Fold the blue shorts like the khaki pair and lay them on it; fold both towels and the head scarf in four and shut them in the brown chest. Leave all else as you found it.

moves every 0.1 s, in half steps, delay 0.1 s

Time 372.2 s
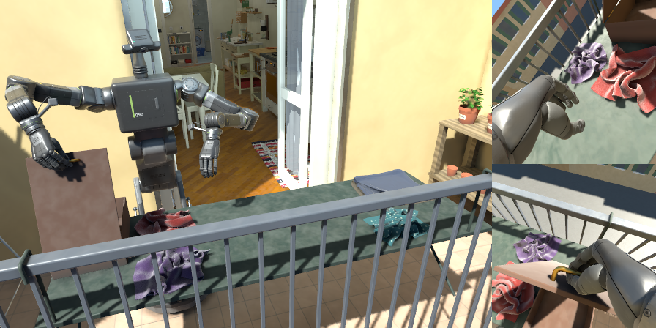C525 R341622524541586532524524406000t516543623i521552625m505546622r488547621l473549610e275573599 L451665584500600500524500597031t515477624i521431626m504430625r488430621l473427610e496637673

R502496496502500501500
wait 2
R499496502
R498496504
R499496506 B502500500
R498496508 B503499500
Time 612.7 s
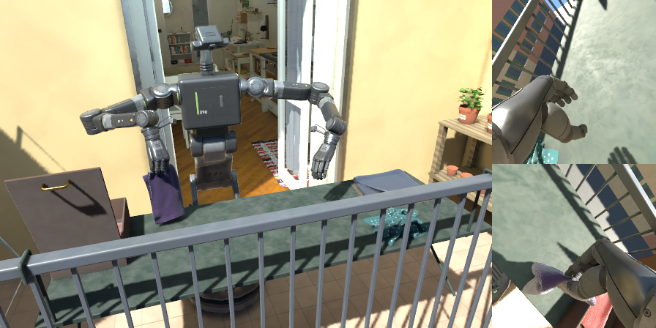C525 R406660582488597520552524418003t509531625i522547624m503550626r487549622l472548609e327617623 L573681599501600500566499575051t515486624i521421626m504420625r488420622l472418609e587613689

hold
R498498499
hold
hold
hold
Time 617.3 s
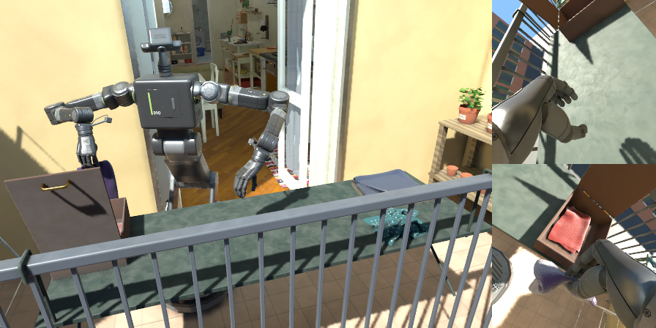C525 R325660603495597524523524406002t508531625i522547624m501550626r487549622l472548609e264617668 L489680566501600500587499550051t515486624i521421626m504420625r488420622l472418609e532613648

hold
hold
hold
hold
hold
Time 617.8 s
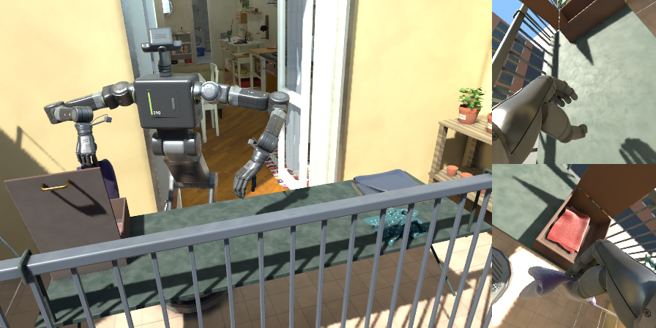C525 R326659604495597523523524406002t508531625i522547624m501550626r487549622l472548609e265617668 L491681567501600499587500550051t515486624i521421626m504420625r488420622l472418609e532613648

hold
hold
hold
hold
hold
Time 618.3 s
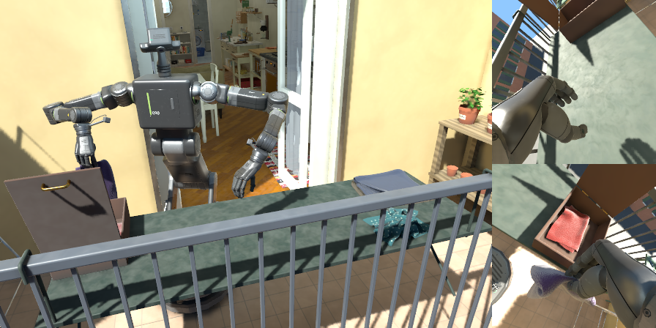C525 R326660603495597523523524406002t508531625i522547624m501550626r487549622l472548609e264617668 L490681566501600499587499550051t515486624i521421626m504420625r488420622l472418609e532613648

hold
hold
hold
hold
hold
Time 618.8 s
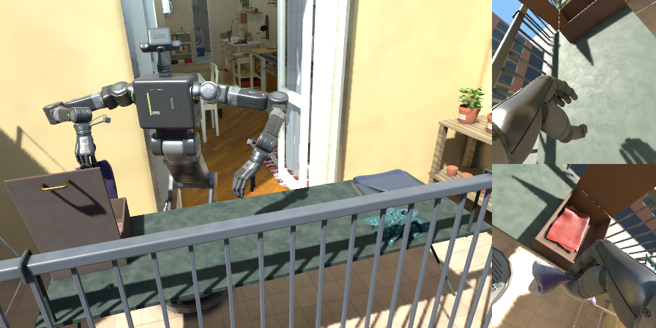C525 R326660603495597523523524406002t508531625i522547624m501550626r487549622l472548609e264617668 L490681566501600499587499550051t515486624i521421626m504420625r488420622l472418609e532613648

hold
hold
hold
hold
hold
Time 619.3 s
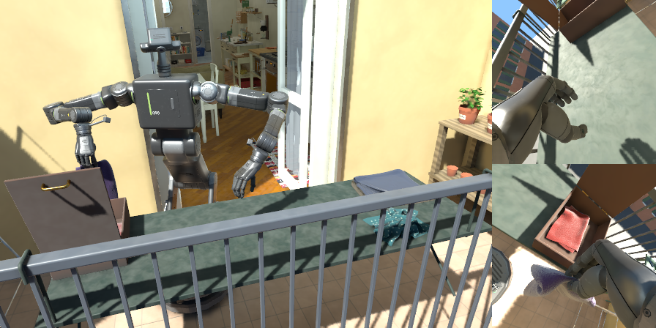C525 R326660603495597523523524406002t508531625i522547624m501550626r487549622l472548609e264617668 L490681566501600499587499550051t515486624i521421626m504420625r488420622l472418609e532613648

hold
hold
hold
hold
hold
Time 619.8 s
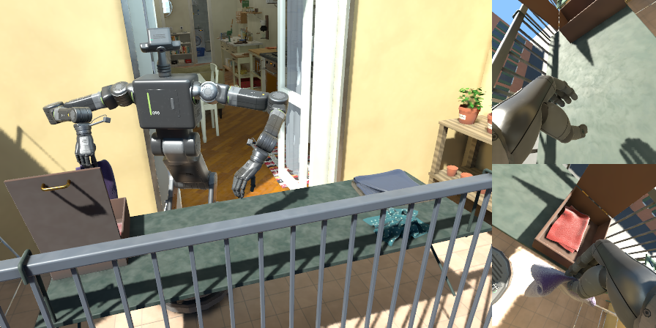C525 R326660603495597523523524406002t508531625i522547624m501550626r487549622l472548609e264617668 L490681566501600499587499550051t515486624i521421626m504420625r488420622l472418609e532613648

hold
hold
hold
hold
hold
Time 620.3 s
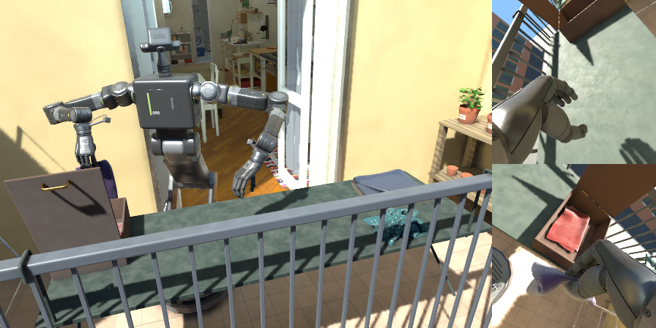C525 R326660603495597523523524406002t508531625i522547624m501550626r487549622l472548609e264617668 L490681566501600499587499550051t515486624i521421626m504420625r488420622l472418609e532613648

hold
hold
hold
hold
hold
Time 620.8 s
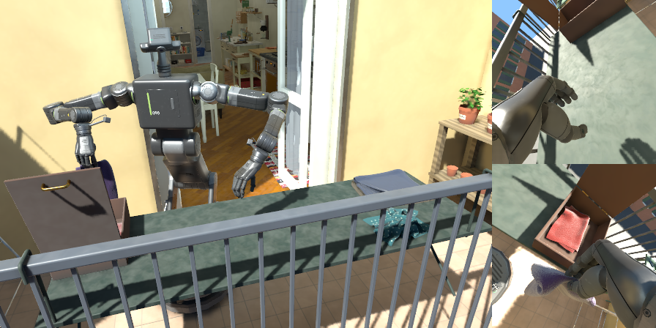C525 R326660603495597523523524406002t508531625i522547624m501550626r487549622l472548609e264617668 L490681566501600499587499550051t515486624i521421626m504420625r488420622l472418609e532613648

hold
hold
hold
hold
hold
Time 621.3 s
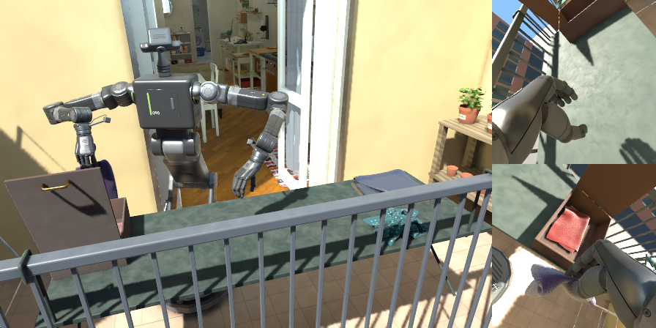C525 R326660603495597523523524406002t508531625i522547624m501550626r487549622l472548609e264617668 L490681566501600499587499550051t515486624i521421626m504420625r488420622l472418609e532613648

hold
hold
hold
hold
hold
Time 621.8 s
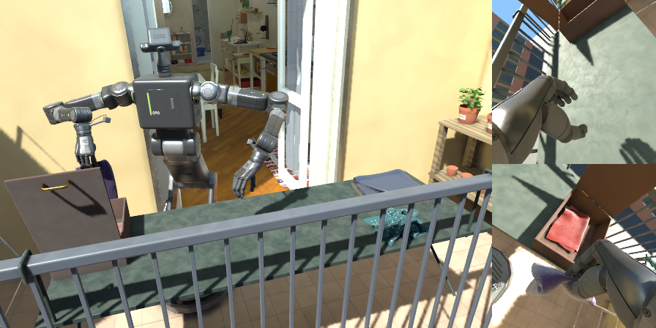C525 R326660603495597523523524406002t508531625i522547624m501550626r487549622l472548609e264617668 L490681566501600499587499550051t515486624i521421626m504420625r488420622l472418609e532613648

hold
hold
hold
hold
hold
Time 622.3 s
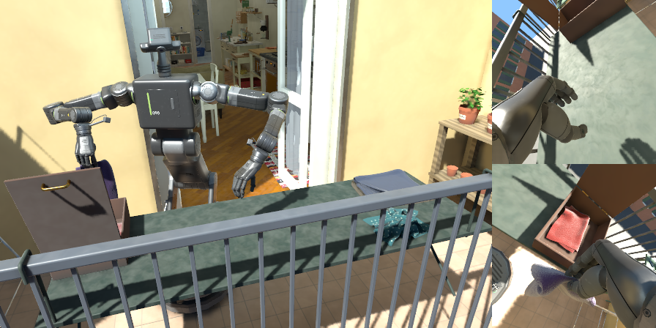C525 R326660603495597523523524406002t508531625i522547624m501550626r487549622l472548609e264617668 L490681566501600499587499550051t515486624i521421626m504420625r488420622l472418609e532613648

hold
hold
hold
hold
hold
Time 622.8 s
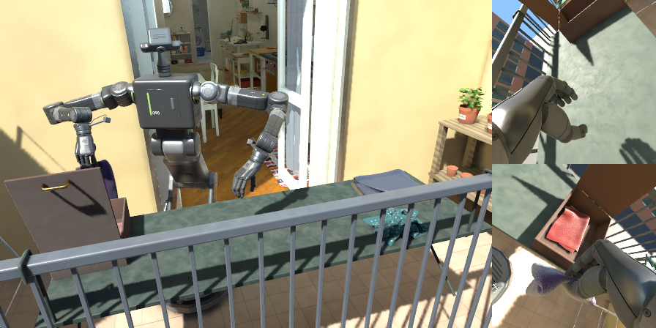C525 R326660603495597523523524406002t508531625i522547624m501550626r487549622l472548609e264617668 L490681566501600499587499550051t515486624i521421626m504420625r488420622l472418609e532613648

hold
hold
hold
hold
hold
hold
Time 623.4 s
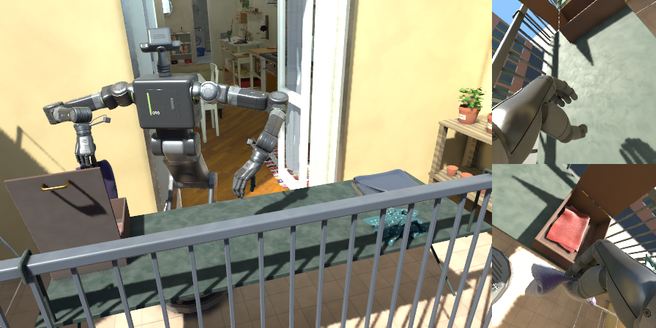C525 R326660603495597523523524406002t508531625i522547624m501550626r487549622l472548609e264617668 L490681566501600499587499550051t515486624i521421626m504420625r488420622l472418609e532613648

hold
hold
hold
R498508495504500502500
R500518487506500501500
R503530477512498504500
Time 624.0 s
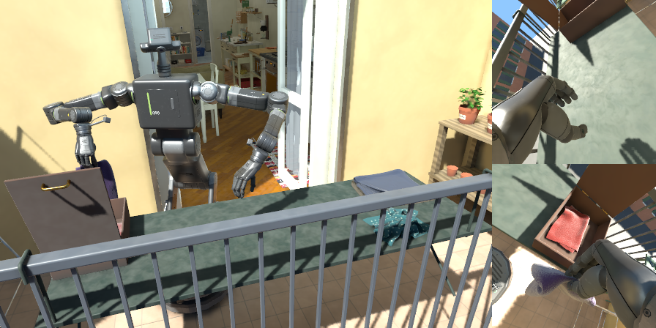C525 R326661603494597525523525406002t508531625i522547624m501550626r487549622l472548609e265618666 L490681566501600499587499550051t515486624i521421626m504420625r488420622l472418609e532613648

R502536470513498504500
R503540463515498505500
R504540462515500505500
R506536461512500504500
R507534459
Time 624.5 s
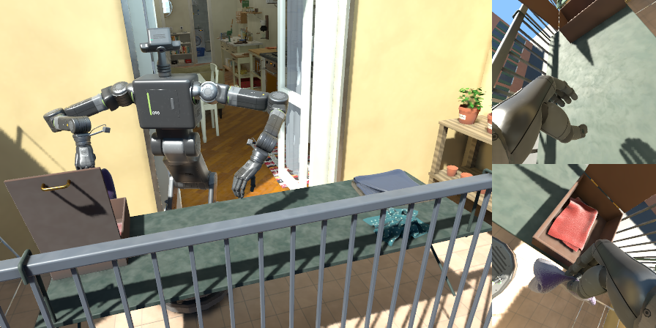C525 R327670595491593536523537410002t508531625i522546624m502550626r487549622l472548609e271625654 L490681566501600499587499550051t515486624i521421626m504420625r488420622l472418609e532613648

R507530459504500502500t510536486
R509530460504500502500
R511526456504500502500
R512524454
R512520453503500499500
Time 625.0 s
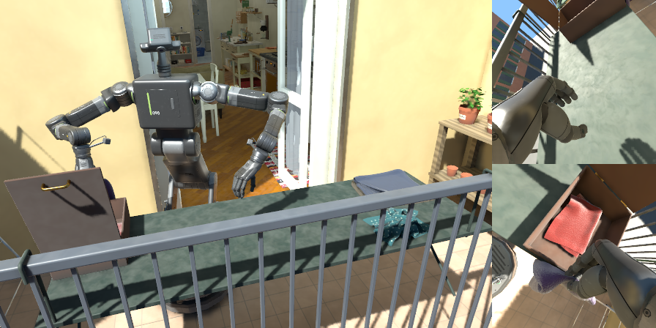C525 R329678584489591540522541412002t508531625i522546624m502550626r487549622l472548609e277630645 L490681566501600499587499550051t515486624i521421626m504420625r488420622l472418609e532613648

R512516453
R513510451500500500500
R512508450
R512506450
R511508452
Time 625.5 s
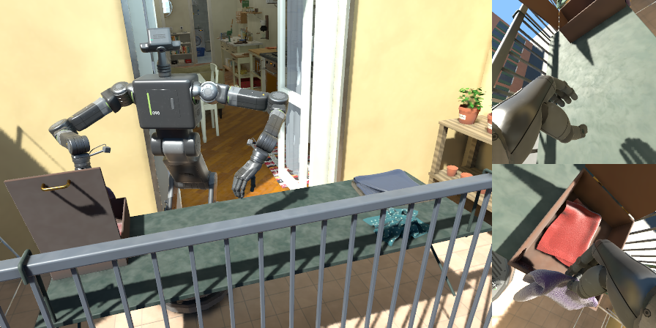C525 R332681572490591541523542412003t508531625i522546624m502550626r487549622l472548609e285632636 L490681566501600499587499550051t515486624i521421626m504420625r488420622l472418609e532613648

R512504450497500501500
R512504450
R512502450
R512500450496500498500
R512498450
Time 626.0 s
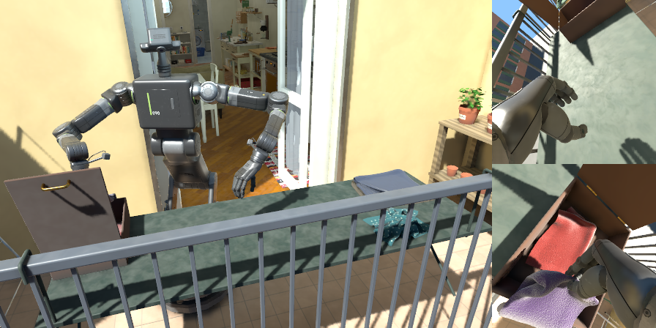C525 R336683559489591540522541412003t508531625i522546624m502550626r487549622l472548609e294632627 L490681566501600499587499550051t515486624i521421626m504420625r488420622l472418609e532613648

R511496452496500500500e534488468
R511494452496500500500e535484466
R512492450
R513494451496500498500
R513496451496500500500
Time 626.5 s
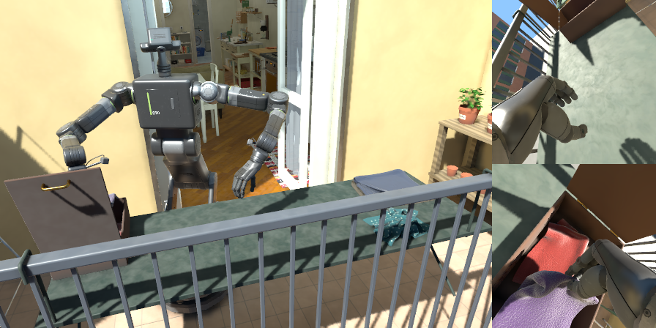C525 R339682546490592538523539411003t508531625i522546624m502550626r487549622l472548609e303629619 L490681566501600499587499550051t515486624i521421626m504420625r488420622l472418609e532613648

R511500452494500499500
R510506453492500498500
R510516458490500497500
R510524462492500498500
R508532466492500498500
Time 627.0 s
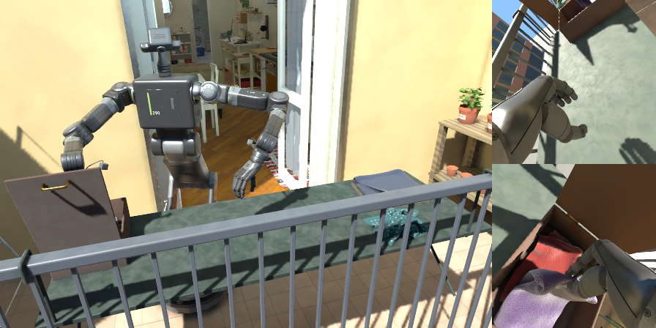C525 R342685534491594533523534409003t508531625i522546624m501550626r487549622l472548609e314628613 L490681566501600500587499550051t515486624i521421626m504420625r488420622l472418609e532613648

R507534468492500498500
R505530476494500499500
R504522482496500500500
R500512491
hold
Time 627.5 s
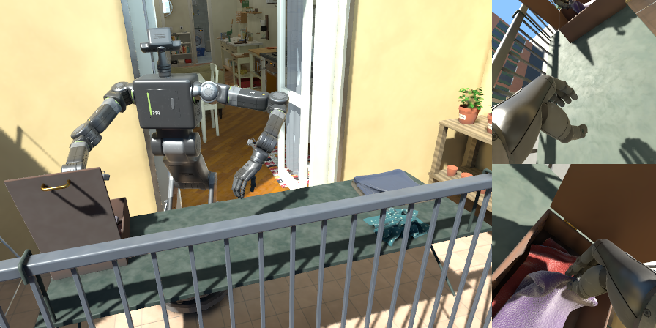C525 R344692527492595529524530408003t508531625i522547624m501550627r487549622l472548609e322629611 L490681566501600500587499550051t515486624i521421626m504420625r488420622l472418609e532613648

hold
R498496504498500499500
hold
R499498502
hold
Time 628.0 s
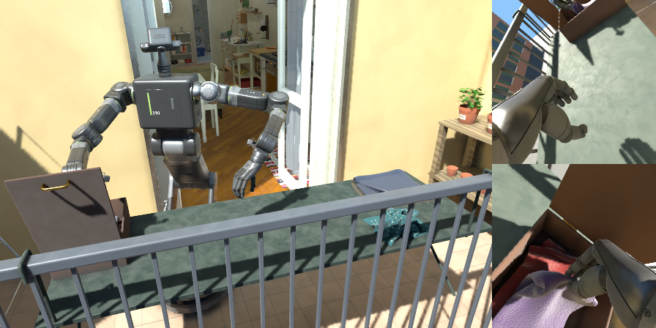C525 R344692527492596528524529407003t508531625i522547624m501550627r487549622l472548609e322629611 L490681566501600500587499550051t515486624i521421626m504420625r488420622l472418609e532613648

hold
hold
hold
R497500501500504500500
R498504499502506501500
R498506495504508500500
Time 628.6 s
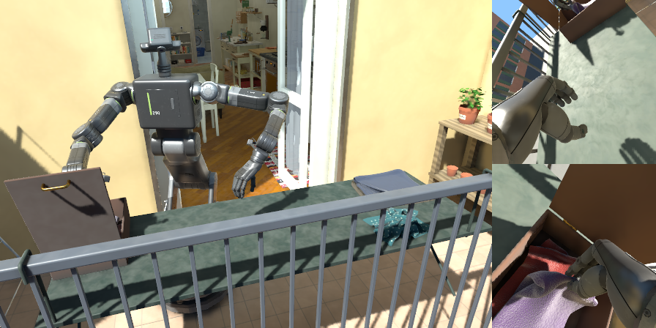C525 R344693527493596528523529407003t508531625i522547624m501550627r487549622l472548609e323629611 L490681566501600499587499550051t515486624i521421626m504420625r488420622l472418609e532613648

R499506493504510500500
R501506494503510499500
R501508494502510501500
R499508493504510502500
R500508496504510502500
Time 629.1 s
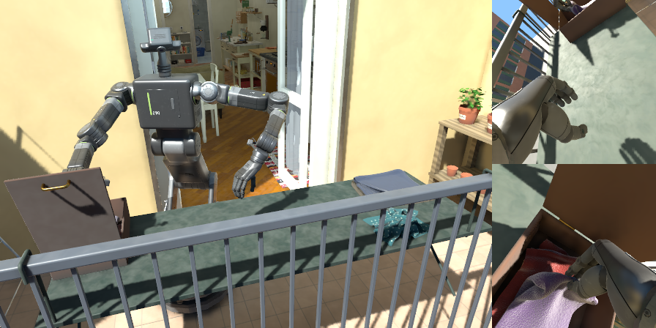C525 R344695525495595532515533407002t508531625i522546624m501550627r487549622l472548609e333626607 L490681566501600500587499550051t515486624i521421626m504420625r488420622l472418609e532613648

R502506501502508501500
hold
hold
hold
hold
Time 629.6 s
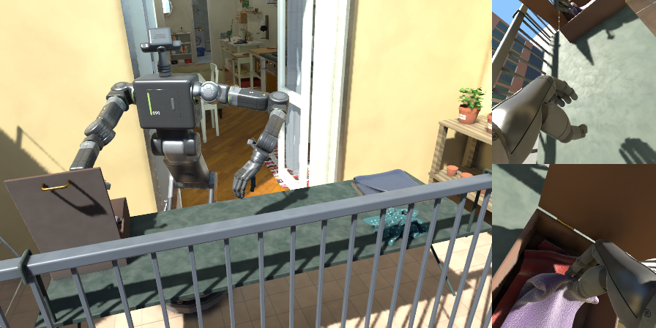C525 R344697525496594534511534407002t508531625i522546624m501550627r487549622l472548609e338624606 L490681566501600500587499550051t515486624i521421626m504420625r488420622l472418609e532613648

hold
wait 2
R497498505
R496498507 B502500500
R494498513 B504500501
R496496516501502498500 B506501502
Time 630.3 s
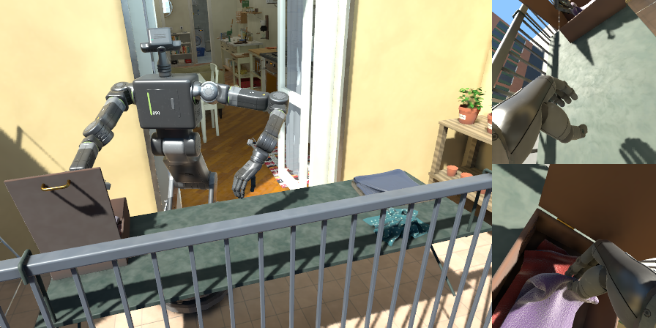C525 R344697525496594533511534407002t508531625i522546624m501550627r487549622l472548609e333626607 L490681566501600499587500550051t515486624i521421626m504420625r488420622l472418609e532613647

R495498520 B508501502
R495498524 B511501502
R493498528 B513501503
R491500531 B514502503
R492500534500502500500 B514502503
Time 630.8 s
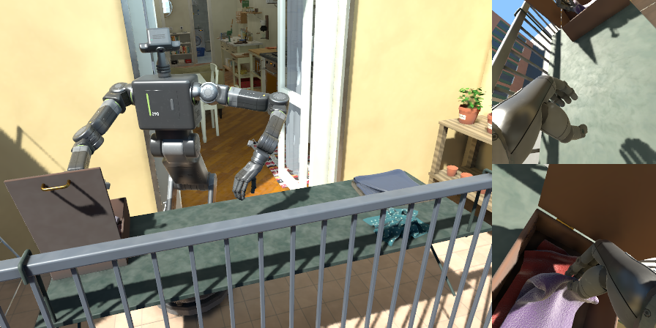C525 R344697525496594534511534407002t508531625i522546624m501550627r487549622l472548609e321632605 L491681561501600499586499551051t515486624i521421626m504420625r488420622l472418609e532613643

R492498538e449512522 B515502504
R493496541500502500500 B516502504
R492496538 B517502504
R492498538 B517502504
R491498536501502498500 B516501504
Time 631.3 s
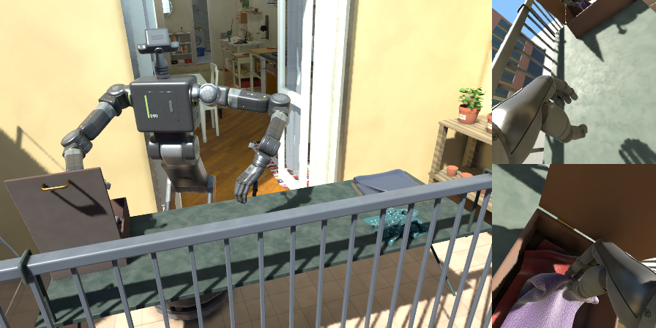C525 R345697525496594534511534407002t508531625i522546624m501550627r487549622l472548609e310635602 L492681555501600499585499552051t515486624i521421626m504420625r488420622l472418609e532613636

R491498536 B515501503
R491498536500502500500 B515502503
R493496532 B513502503
R496498527 B512501503
R496498522500502500500 B510501503
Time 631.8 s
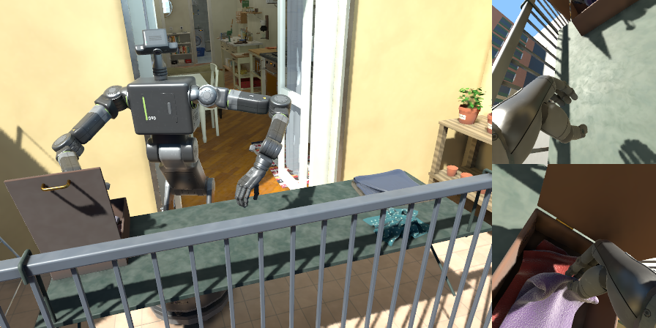C525 R345697525496594534511534407002t508531625i522546624m501550627r487549622l472548609e303637599 L493681548501600500585499553051t515486624i521421626m504420625r488420622l472418609e533613631

R492498521 B508501502
R496498516 B506501501
hold
hold
R498498504
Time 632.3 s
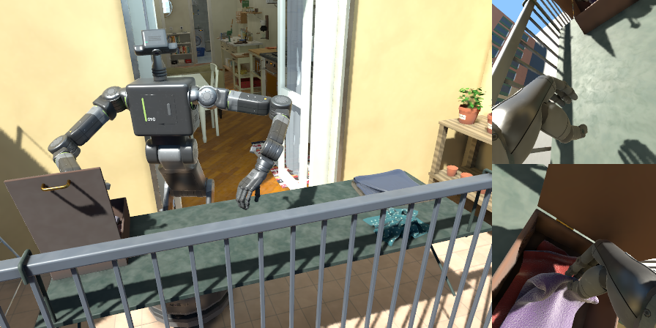C525 R344697524496594534511534407002t508531625i522546624m501550627r487549622l472548609e301637598 L494681545501600500584499553051t515486624i521421626m504420625r488420622l472418609e533613628

R498496504
hold
hold
hold
hold
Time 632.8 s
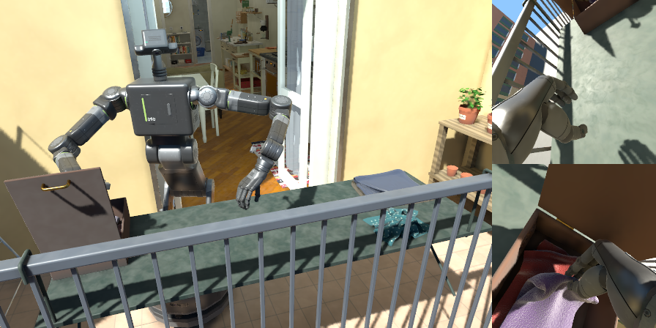C525 R344697525496594534511534407002t508531625i522546624m501550627r487549622l472548609e301637598 L494681545501600500584499553051t515486624i521421626m504420625r488420622l472418609e533613628

hold
R499500502500504500500
R498504499502508501500
R499508497504510500500
R500510496504512500500
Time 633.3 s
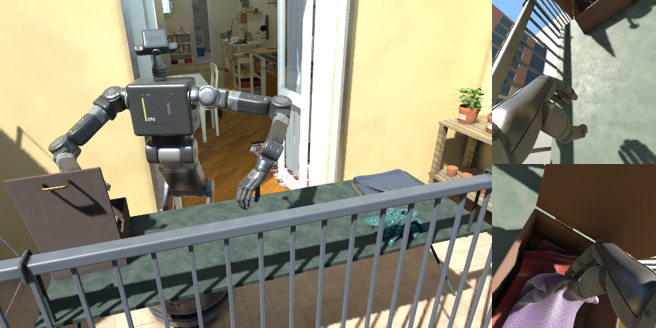C525 R344698524497594535507535407002t508531625i522546624m501550626r487549622l472548609e302638597 L494681545501600500584499553051t515486624i521421626m504420625r488420622l472418609e533613628

R502510496503512499500
R501510498502512501500
R498510499502512501500
R496510498503512499500
R499510497503512499500
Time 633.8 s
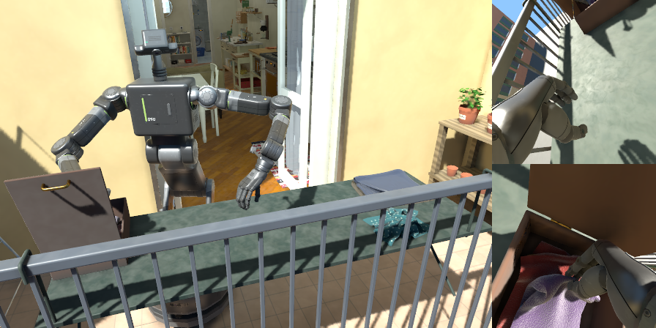C525 R345701523501593538498538407002t507531625i522546624m501550626r487549622l472548609e305639596 L494681545501600500584499553051t515486624i521421626m504420625r488420622l472418609e533613628

R499510497503510499500
R501510498504510502500i497486493
R498510499503510499500
R498508499503510499500
R498506499503508499500
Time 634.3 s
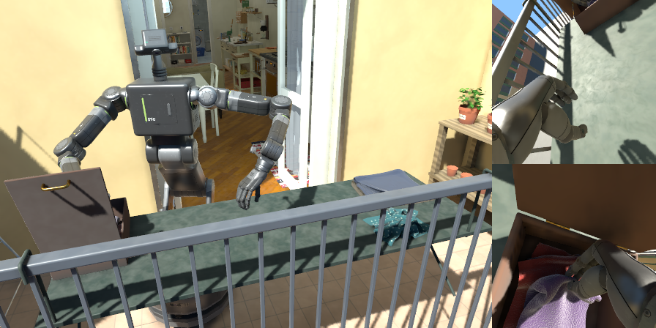C525 R345704523505591540490540409002t507531625i522546624m501550626r487549622l472548609e308640595 L494681545501600500584499553051t515486624i521421626m504420625r488420622l472418609e533613628

hold
hold
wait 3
R496498503
hold
hold
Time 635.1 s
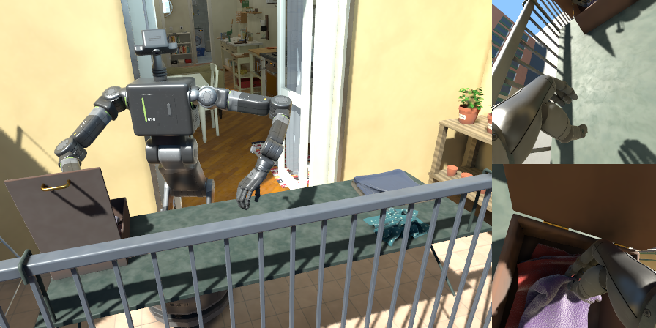C525 R345704522505591541488541410002t507531625i522546624m501550626r487549622l472548609e308640595 L494681545501600500584499553051t515486624i521421626m504420625r488420622l472418609e533613628

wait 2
R498496504497500501500t510532488i498488494m503491495r501500500l500502500
R499496506496500500500t509518495i499504501m502501498r500508500l499508501
R498496508494498499500t508501499i500515502m501511500r500513500l499518501
R498498508494498499500t508495499i501518501m501513499r500516500l500519500
R497496505495498502500t507492500i500517500m502514499r501510499l501514499
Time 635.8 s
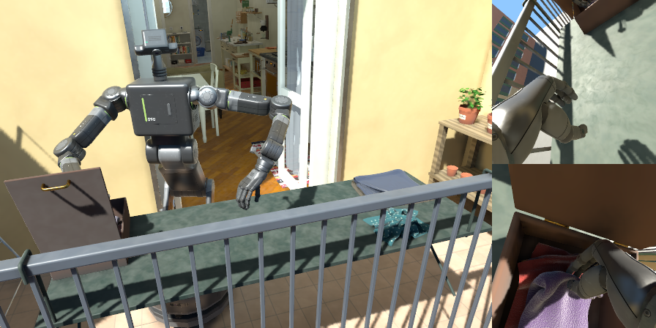C525 R345704523505593537489538408013t513532624i521559626m503560626r487561622l471564610e306640596 L494681545501600500584499553051t515486624i521421626m504420625r488420622l472418609e533613628

R497498505495500502500t504492500i500512498m502511499r501508499
R499498506496500500500t501497500i500504499m501505499
R498498508496498500500t499500500r500502500
R497496505496498500500i500498500m499498500
R497496505496498500500
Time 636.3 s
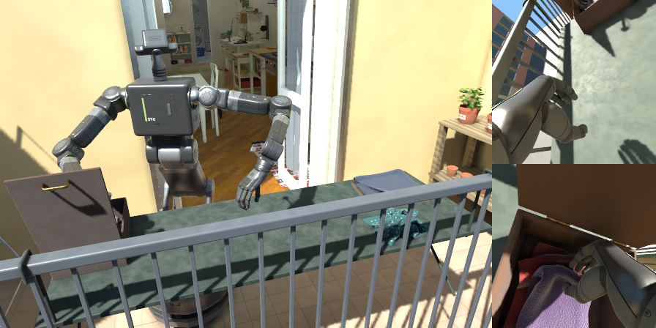C525 R345704524503594534490534406028t515525624i521569625m504569625r488568621l472570609e304641598 L494681545501600500584499553051t515486624i521421626m504420625r488420622l472418609e533613628

R497498505494498499500
R499498506
R497498505496500500500
hold
hold
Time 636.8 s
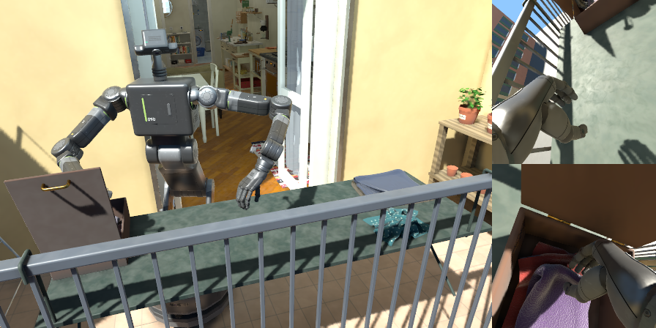C525 R344703525503595530491530405027t515526624i521568625m504567625r488568621l472570609e302641600 L494681545501600500585499553051t515486624i521421626m504420625r488420622l472418609e533613628

R499498502
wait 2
R499490502497496501500
R500480504493494501500
R499466506488490501500
R498460508484488501500
R497456510482486500500
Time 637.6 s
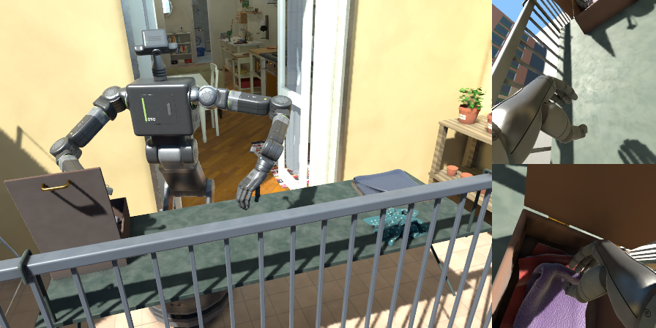C525 R345699525501597525495525403027t515526624i521568625m504567625r488568621l472570609e298640602 L494681545501600500584499553051t515486624i521421626m504420625r488420622l472418609e533613628

R498456513480486499500
R496456516480486499500
R495458520480486499500e459486529
R493460523481488497500e460486531
R493462528481488497500e460488536
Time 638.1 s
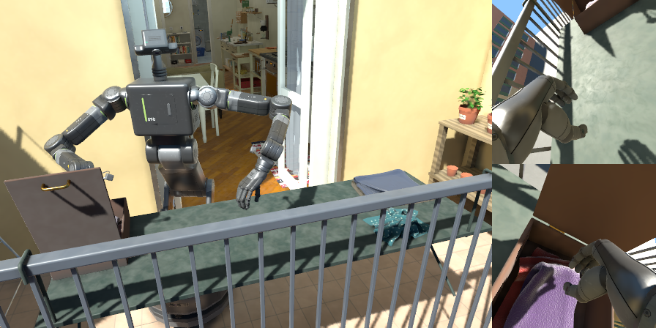C525 R344689528499600508507508401027t515526624i521568625m504567625r488568621l472570609e289638608 L494681545501600500584499553051t515486624i521421626m504420625r488420622l472418609e533613628

R491466531481488497500e462492541
R490470533479488498500e461492543
R488474537479490496500
R486476538479490496500
R482480540482490496500
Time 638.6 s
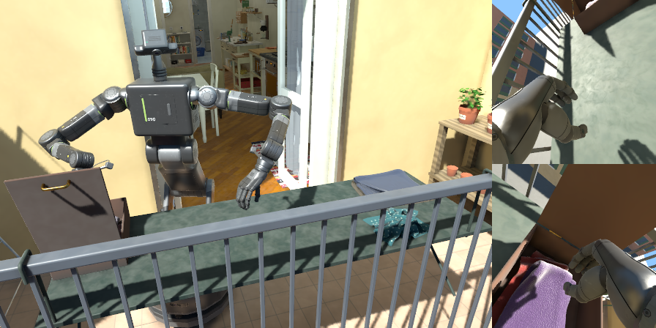C525 R342681535501600491516491402027t515526624i521568625m504567625r488568621l472570609e279636620 L494681545501600500584499553051t515486624i521421626m504420625r488420622l472418609e533613628

R480484539484490496500
R479488541486492497500
R479490538486492497500
R482494531488494496500
R486496524493496496500
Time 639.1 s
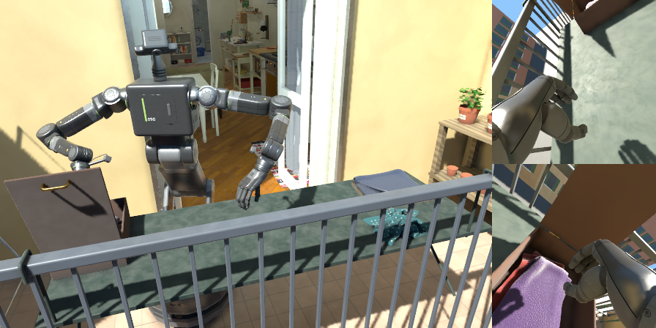C525 R338678544505597477523477406027t515526624i521568625m504567625r488568621l472570609e271632633 L494681546501600499584500553051t515486624i521421626m504420625r488420622l472418609e533613628

R493498514496498498500
hold
hold
hold
R498500499
hold
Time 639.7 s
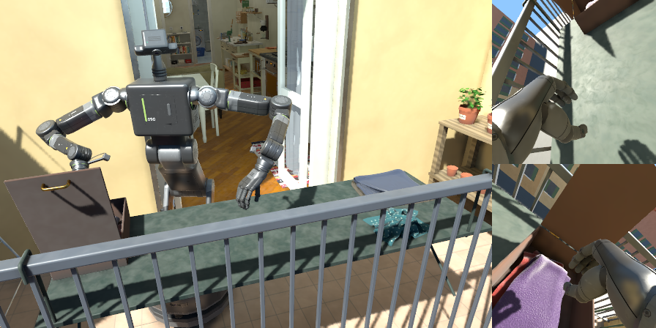C525 R337678546506597475524474406027t515526624i521568625m504567625r488568621l472570609e270632635 L494681546501600499584499553051t515486624i521421626m504420625r488420622l472418609e533613628

R498500499
hold
R498500499
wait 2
R497492501504494502500
R496486503507488504500
R492474503511480505500
R491470504514476507500
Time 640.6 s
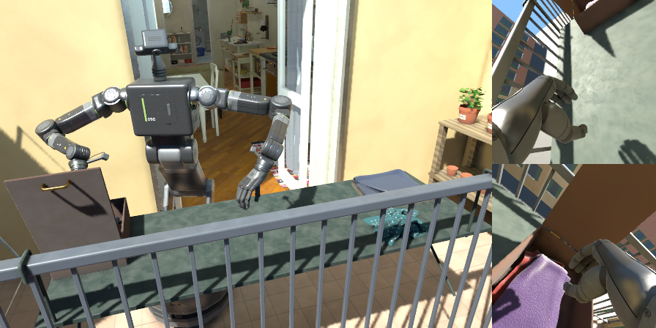C525 R336676547506597479530478407027t515526624i521568625m504567625r488568621l472570609e269628634 L494681546501600499584499553051t515486624i521421626m504420625r488420622l472418609e533613628

R489462504516474508500
R491464504519472507500
R491462504519472507500
R491466504517472506500
R493472505514478507500
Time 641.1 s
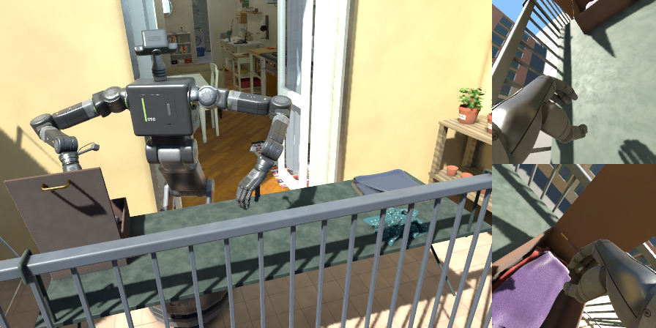C525 R334668548502600494551493414027t515526624i521568625m504567625r488568621l472570609e268620630 L494681546501600499584499553051t515486624i521421626m504420625r488420622l472418609e533613628

R496478504511484505500
R498486504505490503500
hold
hold
hold
